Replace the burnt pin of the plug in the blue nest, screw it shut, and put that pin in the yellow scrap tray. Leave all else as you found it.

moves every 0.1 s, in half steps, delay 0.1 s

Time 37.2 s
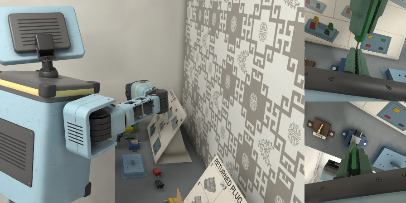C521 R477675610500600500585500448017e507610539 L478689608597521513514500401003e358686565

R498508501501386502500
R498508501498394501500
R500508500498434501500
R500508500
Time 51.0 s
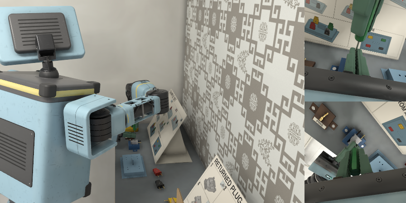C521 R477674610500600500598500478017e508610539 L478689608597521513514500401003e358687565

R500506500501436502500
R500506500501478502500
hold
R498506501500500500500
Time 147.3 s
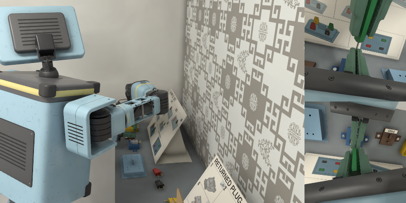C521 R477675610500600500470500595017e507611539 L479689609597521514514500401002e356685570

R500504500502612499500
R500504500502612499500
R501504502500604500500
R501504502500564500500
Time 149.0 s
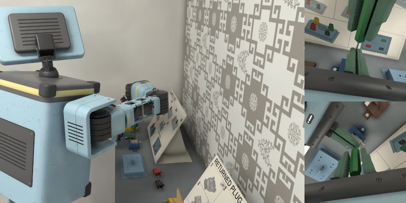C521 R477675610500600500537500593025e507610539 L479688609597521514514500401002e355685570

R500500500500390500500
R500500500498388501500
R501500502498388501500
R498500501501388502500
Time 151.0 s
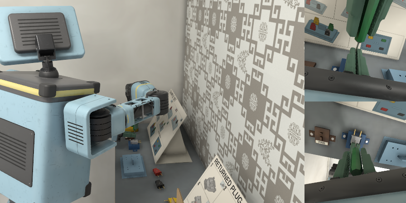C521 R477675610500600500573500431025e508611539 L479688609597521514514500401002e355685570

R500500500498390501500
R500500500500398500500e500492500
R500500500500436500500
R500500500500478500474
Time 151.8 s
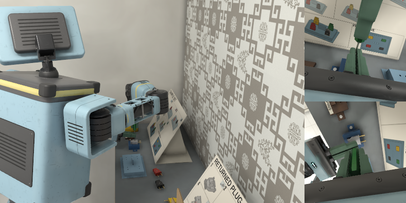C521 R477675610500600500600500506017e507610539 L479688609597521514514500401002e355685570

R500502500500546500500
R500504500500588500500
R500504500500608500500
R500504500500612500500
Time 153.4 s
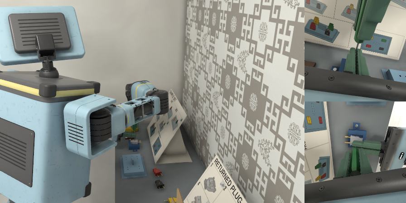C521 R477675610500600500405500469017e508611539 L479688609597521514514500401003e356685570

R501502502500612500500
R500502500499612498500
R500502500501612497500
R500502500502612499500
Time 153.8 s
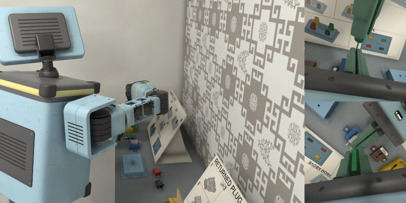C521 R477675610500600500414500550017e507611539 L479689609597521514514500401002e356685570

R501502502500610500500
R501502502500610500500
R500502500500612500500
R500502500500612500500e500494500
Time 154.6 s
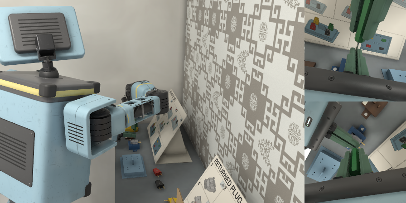C521 R477675610500600500559500581017e508610539 L479688609597521513514500401002e356685570

hold
hold
hold
R500500500500498500510
R500500500500498500508
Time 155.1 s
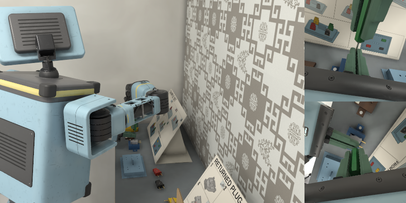C521 R477675610500600500567500575017e508610539 L479688609597521514514500401002e356685570

hold
hold
R500500500500492500500
R500500500500454500500
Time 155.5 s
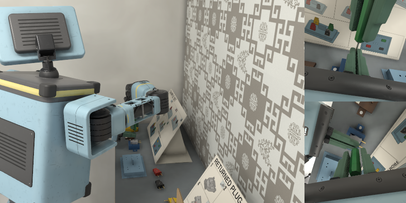C521 R477675610500600500566500575025e508611539 L479688609597521514514500401002e356685570

R500500500500412500500
R498500501500392500500
R500500500500388500500
R500500500500388500500
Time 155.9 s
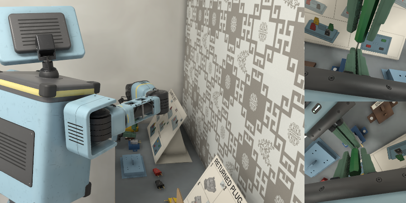C521 R477675610500600500506500600025e508611539 L479688609597521514514500401002e355685570

R500500500498390501500
R500500500498390501500
R500500500500390500500
R500500500501388502500
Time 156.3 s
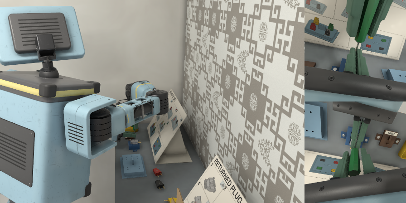C521 R477675610500600500429500571025e507611539 L479688609597521514514500401002e355685570

R500500500501388502500
R500500500500390500500
R500500500500390500500
R500500500500388500500
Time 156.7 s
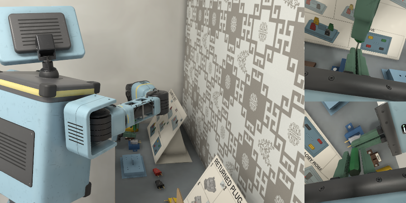C521 R477675610500600500400500505025e508611539 L479688609597521514514500401002e355685570

R500502500500388500500
R500502500498390501500
R500500500498390501500
R500500500500388500500
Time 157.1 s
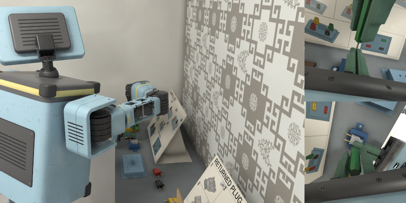C521 R477675610500600500438500421025e507611539 L479688609597521514514500401002e355685570

R500500500500388500500
R500500500500390500500
R500500500499390503500
R500500500498388501500e498494501
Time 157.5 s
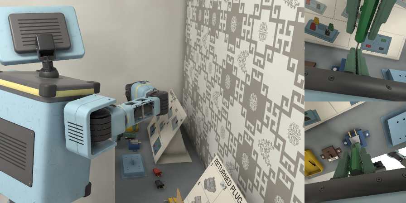C521 R477675610500600500518500402025e508612539 L479688609597521514514500401002e355685570

R500500500500388500500
R498498501500390500500
R500500500498390501500
R500500500498388501500
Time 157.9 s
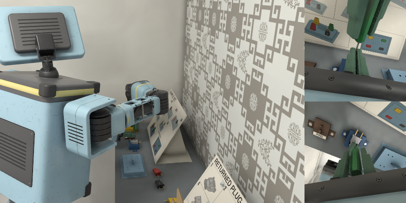C521 R477675610500600500585500448025e507611540 L479688609597521514514500401002e355685570

R500500500501396502500
R500500500501436502500
R500500500500478500474
hold
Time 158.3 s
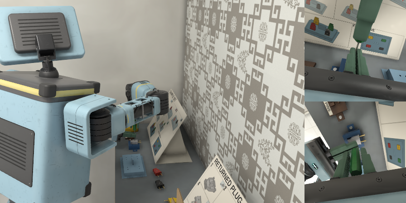C521 R477675610500600500600500505025e508611539 L479688609597521514514500401002e355685570

hold
hold
R500502500500508500500
R500504500500548500500
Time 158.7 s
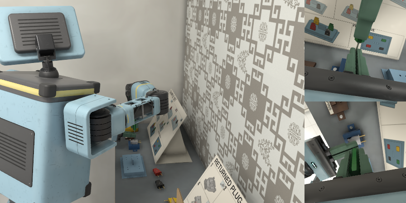C521 R477675610500600500600500505017e507611539 L479688609597521514514500401002e355685570

R500506500500590500500
R500506500500608500500
R500506500500612500500
R500506500500614500500
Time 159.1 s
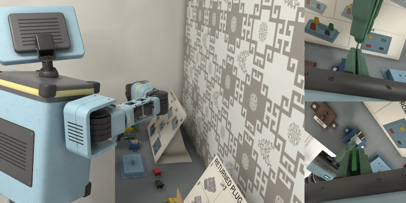C521 R477675610500600500582500443017e507611539 L479688609597521514514500401002e355685570

R500506500500614500500e500498500
R500506500500612500500
R500506500500612500500
R500506500500614500500
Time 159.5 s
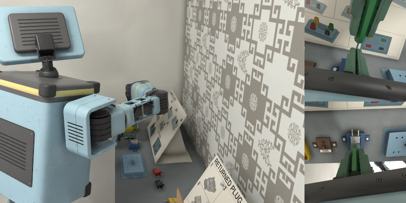C521 R477675610500600500522500403017e507611540 L479689609597521513514500401002e356685570

R498506501502614499500
R498506501502614499500
R500506500500612500500
R501506502501612502500
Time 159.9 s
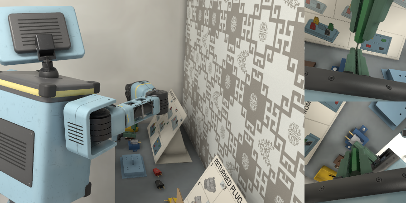C521 R477675610501600500441500419017e507611540 L479689609597521513514500401002e356685570

R501506502503614501500
R501506502502614499500
R501506502502614499500
R501506502502614499500e500498500
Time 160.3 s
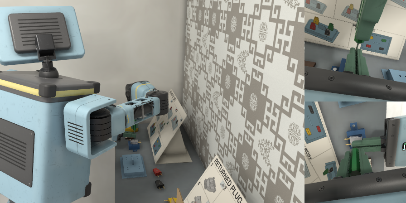C521 R477675610500600500400500491017e507611539 L479689609597521514514500401003e356685570

R501506502502612499500
R501506502500612500500
R501506502500614500500
R501506502502614499500
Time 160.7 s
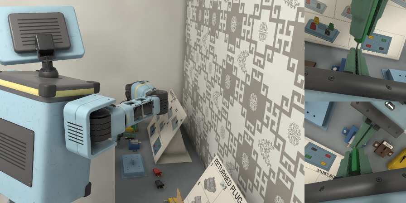C521 R477675610500600500427500569017e507611539 L479689609597521514514500401003e356685570

R501506502502606499500
R501506502500566500500
R501506502500524500500
hold
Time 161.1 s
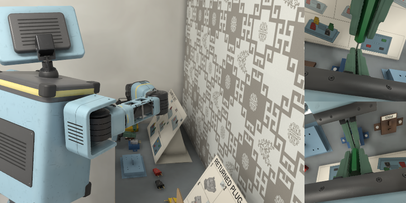C521 R477675610500600500490500600017e507611540 L479689609597521514514500401002e356685570

hold
R502506499500526500500
R502508499502546499500
R502508499500534500500
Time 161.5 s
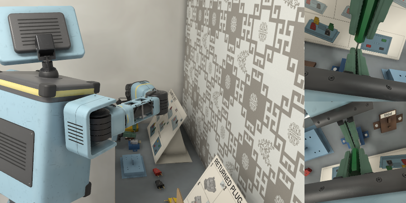C521 R477675610500600500498500600017e507611540 L479688609597521514514500401002e356685570

R503508501500514500500
hold
hold
R500508500500526500500
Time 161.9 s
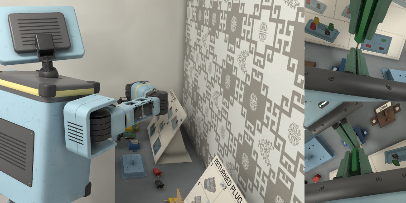C521 R477675610500600500513500599017e507611539 L479689609597521514514500401002e356685570

R500508500500548500500
R502508499500536500500
hold
R503508501500506500500
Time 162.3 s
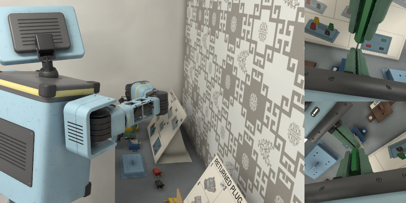C521 R477675610500600500533500594018e507612539 L479688609597521514514500401002e356685570

hold
R502506499500500500500
R502506499500484500500
R502504499500468500500
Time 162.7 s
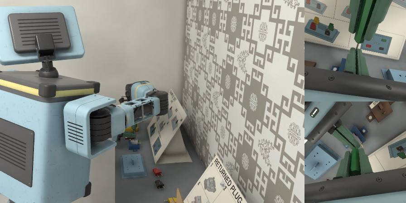C521 R477675610500600500531500595018e507612539 L479688609597521514514500401002e356685570

R503502501500464500500
R501500502500468500500
R501496502499480498500 L500496500
R500492500 L500494500
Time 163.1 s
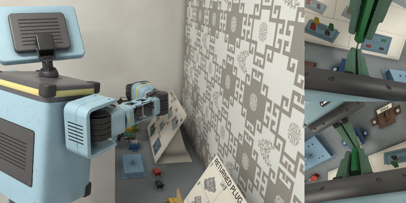C521 R477675610499600500508500600018e507612539 L479688609597521514514500401002e356685570

R500488500 L499492498
R500484500500492500500 L499490498499500498500
R500484500500452500500 L499490498502502488500
R500488500501408502500 L499494498503502480500
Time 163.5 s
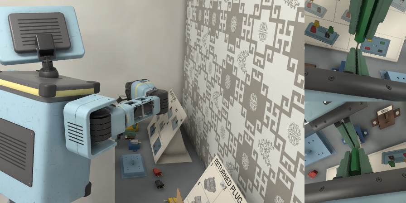C521 R477672610500600500499500600018e507610539 L479686609597519514514500401002e356685570

R501492502501388502500 L498500501501500487500
R501494502500384500500
R501496502500384500500 L500504500500500500500
R500498500500384500500
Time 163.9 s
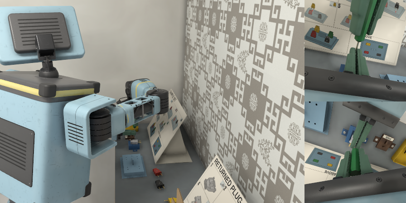C521 R477671610500600500425500566018e508610539 L479684609599510514514500401002e353684573

R500498500500384500500 L499506498
R500498500500392500500
R500498500501432502500
hold
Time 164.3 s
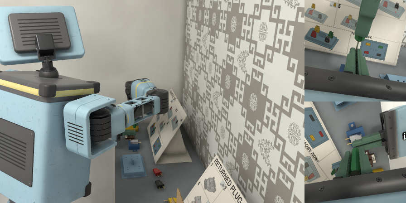C521 R477671610500600500400500491018e508610539 L478685609599510514514500401002e353684573

R498498501500496500500
hold
R498498501500500500510
hold
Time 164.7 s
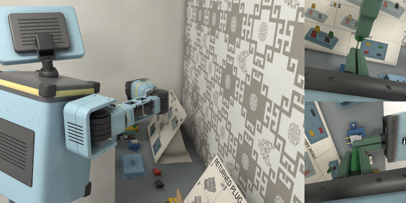C521 R477671610500600500401500487018e508610539 L478685609599510514514500401002e353684573

hold
hold
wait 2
L501500502504500500500
L500498511522500502500
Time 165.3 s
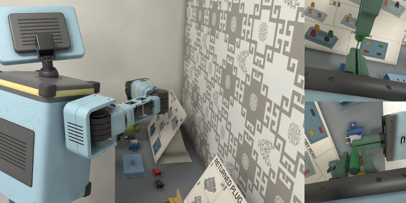C521 R477671610500600500401500487028e508610539 L479685609599511514514500401002e353684573

L497496520543500504500
L495494526559500508500
L496490527568500509500
L496484527573500510500
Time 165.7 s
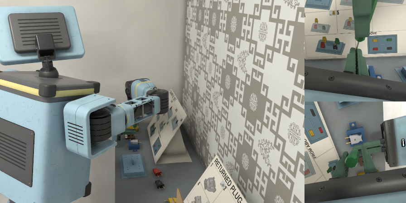C521 R477671610500600500401500487028e508610539 L478684614598510518512542410002e351681580

L496480527577498508500
L497476525575498509500
L497476519570500508500
L497476514561500508500
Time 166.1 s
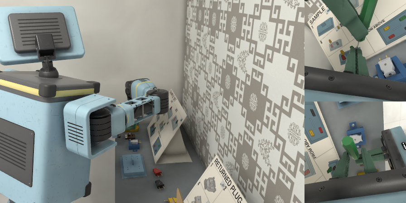C521 R477671610500600500401500487028e508610539 L477679619597506522508581442002e350678584

L499480509550500506500e500498504
Re500492500 L500488504529500503500
R500500500500500500472
L500498500
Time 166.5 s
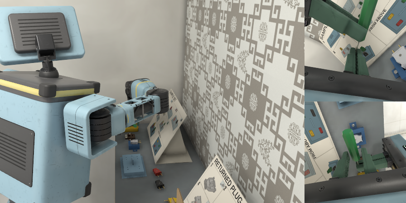C521 R477671610500600500401500487028e508609539 L477676621597503523504595470002e350677586

R500502500
hold
L500500500500500500500
hold
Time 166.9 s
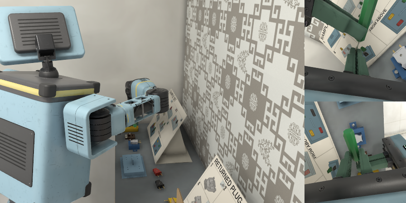C521 R477671610500600500401500487017e508609539 L477676621597503523504595469002e350677586

L500500500500500500528
hold
hold
hold
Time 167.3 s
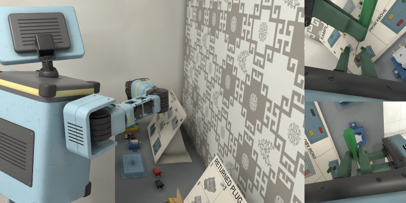C521 R477671610500600500401500487017e508609539 L477676621597503523504595469030e350677586

L495500498
L469500493
L441500487498500501500
L431502483484496504500
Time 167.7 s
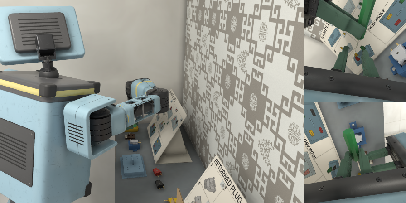C521 R477671610500600500401500487017e508609539 L470676619597504523504595469030e343678584

L436506480466492507500
L451512481444488510500
L462518481425484513500
L467522481418482516500
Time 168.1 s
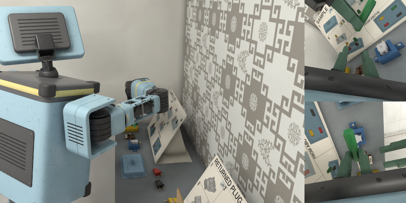C521 R477671610500600500401500487017e508609539 L459678615594521527502575434030e339685568

L467522481416482516500
L466522479418482516500
L468520478422482516500
L473516481434486513500
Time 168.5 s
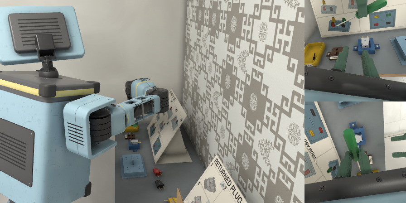C521 R477671610500600500401500487017e508609539 L452682611588543520508530405030e344688560

L481510484452490509500
L490506491474494506500
L497502497
hold
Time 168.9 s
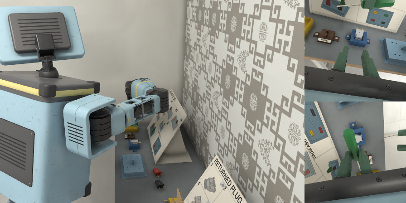C521 R477671610500600500401500487017e508609539 L448684608584553512514500401030e348688559

L500500500500500500500
R502500495
R515502468503500501500
R530504436504500500500
R540504413505500502500
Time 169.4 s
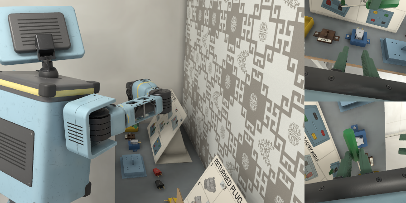C521 R479672605500600502401500487017e511609537 L448684608584553512514500401030e348688559

R543506403507500501500
R544508400507500501500
R544508400505500502500
R544506400505500502500
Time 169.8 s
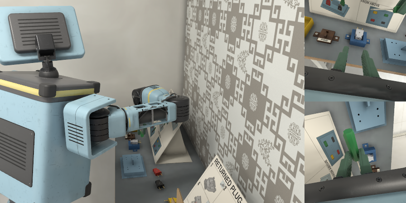C521 R490673581499600508401500487017e531609511 L448684608584553512514500401030e348688559

R544506400507500501500
R544506400507500501500
R544506400505500502500e525496380
R547508402506500500500e515494376
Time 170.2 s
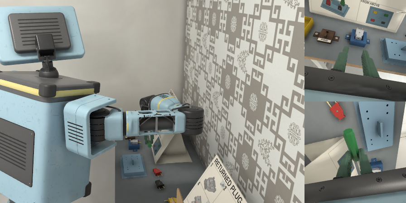C521 R499674562498599513401500487017e538610492 L448684608584553512514500401030e348688559

R548508405507500501500
R554508409507500501500
R561512411507500501500
R569516419510500503500
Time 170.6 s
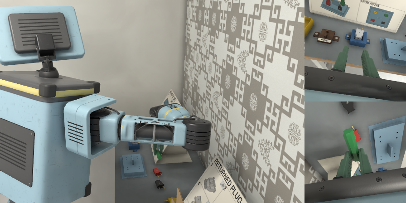C521 R513677539497598520401500487017e538610456 L448684608584553512514500401030e348688559

R576520431512500502500
R586524446512502502500
R593528458512502502500
R595534468511500500500
